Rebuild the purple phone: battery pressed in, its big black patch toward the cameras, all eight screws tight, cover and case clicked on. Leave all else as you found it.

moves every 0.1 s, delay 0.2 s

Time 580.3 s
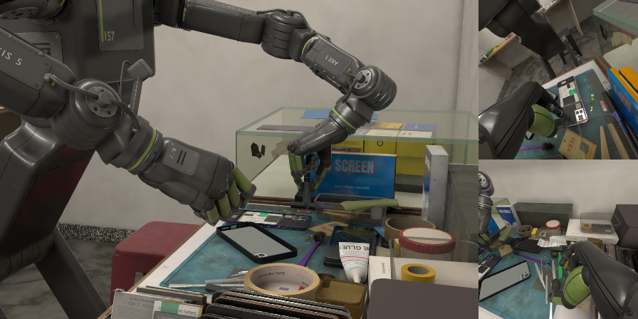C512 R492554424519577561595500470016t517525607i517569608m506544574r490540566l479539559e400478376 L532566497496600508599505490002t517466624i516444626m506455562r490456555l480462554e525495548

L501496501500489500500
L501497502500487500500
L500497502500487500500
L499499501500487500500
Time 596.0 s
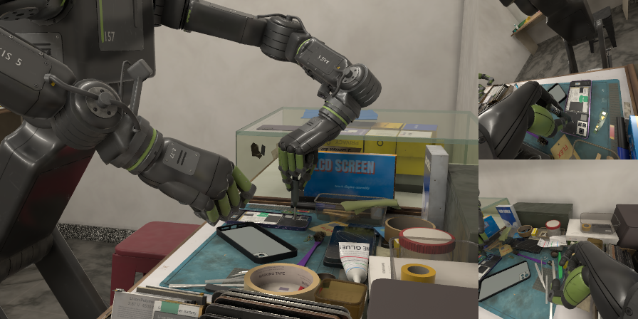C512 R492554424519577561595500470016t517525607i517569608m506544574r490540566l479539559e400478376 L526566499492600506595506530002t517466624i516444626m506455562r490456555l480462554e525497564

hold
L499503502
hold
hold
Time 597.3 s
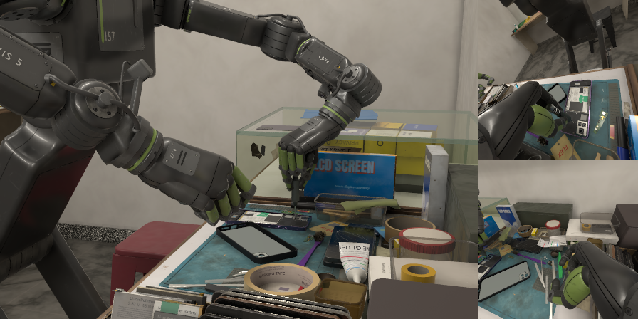C512 R492555424519577561595500470016t517525607i517569608m506544574r490540566l479539559e400478376 L526566499492600506595505530002t517466624i516444626m506455562r490456555l480462554e525497564

hold
L500502502
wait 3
L499502502500506499500
L499501502500513499500
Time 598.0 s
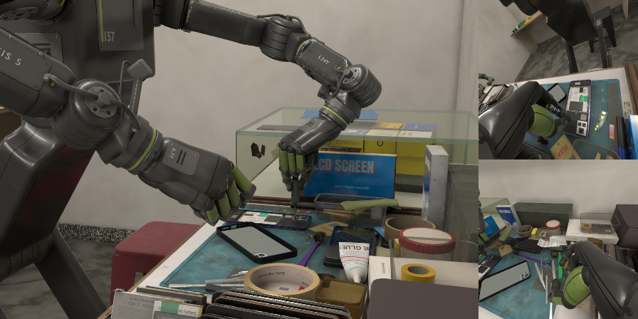C512 R492554424519577561595500470016t517525607i517569608m506544574r490540566l479539559e400478376 L526566499492600506595505530002t517466624i516444626m506455562r490456555l480462554e525497564

L498501502500518500500
L498502501500521500500
L499502501500523500500
L499501502500523500500
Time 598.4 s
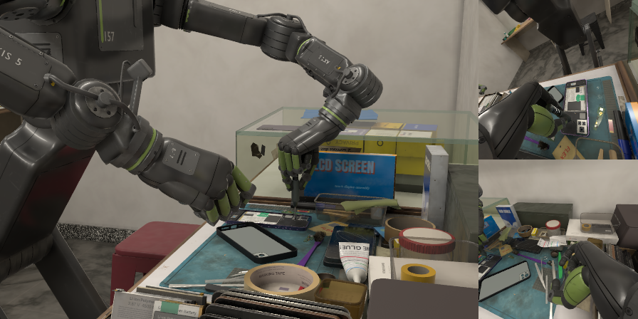C512 R492554424519577561595500470016t517525607i517569608m506544574r490540566l479539559e400478376 L526566499494600507599505511002t517466624i516444626m506455562r490456555l480462554e525497557

L499501503500523500500
L499502502500523500500
L499502502500523500500
L499502502500522500500
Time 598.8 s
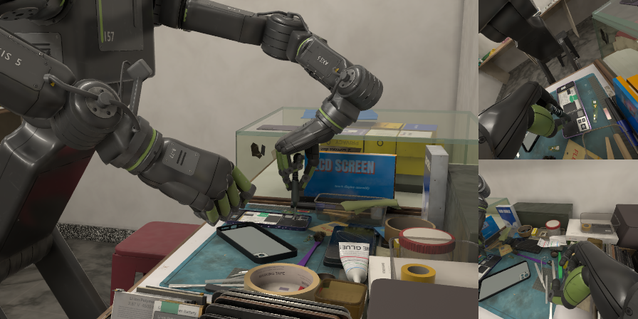C512 R492554424519577561595500470016t517525607i517569608m506544574r490540566l479539559e400478376 L526566499496600508598505482002t517466624i516444626m506455562r490456555l480462554e525496552

L499502502501522500500
L499501502501523500500
L499501502500523500500
L499502502500522500500
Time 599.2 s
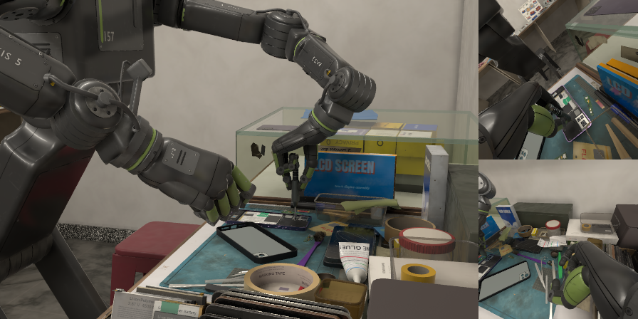C512 R492554424519577561595500470016t517525607i517569608m506544574r490540566l479539559e400478376 L526566499499600509587505451002t517466624i516444626m506455562r490456555l480462554e525495545

L499502502500520500500
L499501502500516500500
L499502502500510500500
hold
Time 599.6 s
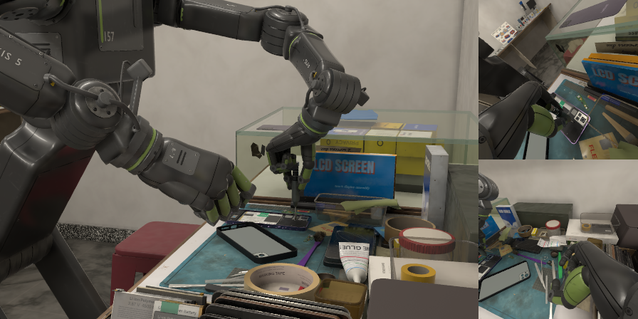C512 R492554424519577561595500470016t517525607i517569608m506544574r490540566l479539559e400478376 L526566500502600509568505426002t517466624i516444626m506455562r490456555l480462554e524494541

hold
hold
hold
hold
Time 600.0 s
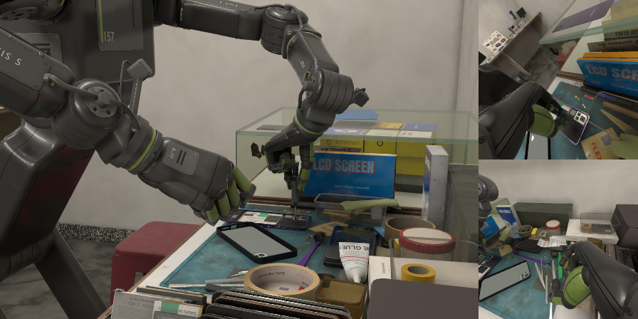C512 R492554424519577561595500470016t517525607i517569608m506544574r490540566l479539559e400478376 L526566500503600509561505421002t517466624i516444626m506455562r490456555l480462554e524493540

hold
hold
hold
hold
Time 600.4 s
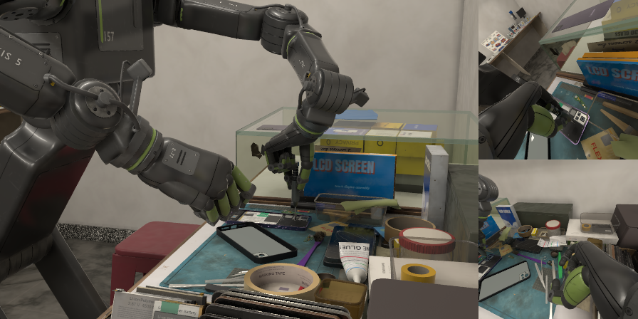C512 R492554424519577561595500470016t517525607i517569608m506544574r490540566l479539559e400478376 L526566500503600509561505421002t517466624i516444626m506455562r490456555l480462554e524493540

hold
L499501501500506500500
L499501501500513500500
L499502501500519500500
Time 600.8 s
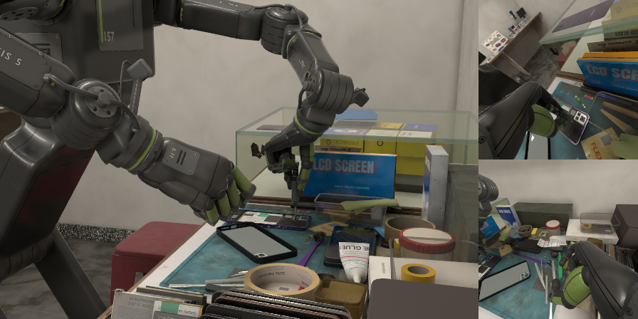C512 R492554424519577561595500470016t517525607i517569608m506544574r490540566l479539559e400478376 L526566500503600509561505421002t517466624i516444626m506455562r490456555l480462554e524493540

L499502502500521500500
L499502503500522500500
L499502502500523500500
L499502502500523500500
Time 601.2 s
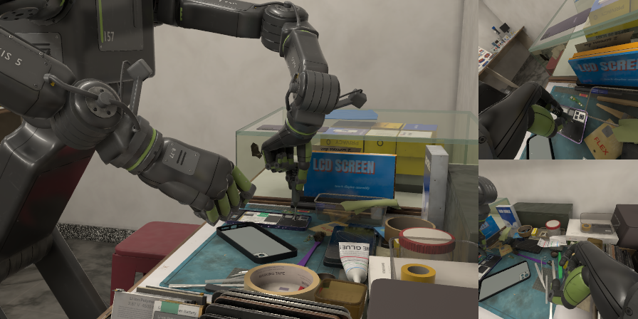C512 R492554424519577561595500470016t517525607i517569608m506544574r490540566l479539559e400478376 L526566500505600508540505409002t517466624i516444626m506455562r490456555l480462554e524491539

L499502502500523501500
L500502502500523501500
L500502502500523500500
L499502502500522500500
